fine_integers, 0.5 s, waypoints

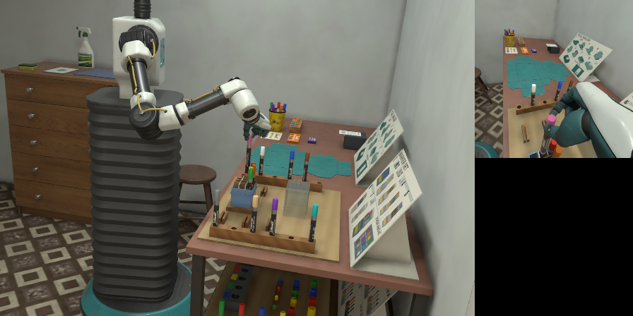R 434 -267 265, -22 44 -87, 73 66 15, 3, tips 15 35 124, 15 61 125, 6 45 63, -10 43 56, -22 42 51. Base. Camera 411 -1879 731, -1 95 -32, 100 3 7
43448,-26749,26523,-10575,-25024,-4636,320,1470,3455,12424,1549,6074,12491,618,4476,6281,-1044,4273,5566,-2201,4167,5068,0,0,0

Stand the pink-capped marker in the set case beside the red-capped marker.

43389,-27005,25270,-10566,-25014,-4644,0,1631,5237,11756,1790,4422,11906,613,4482,6280,-1067,4295,5542,-2155,4168,5060,0,2,-1
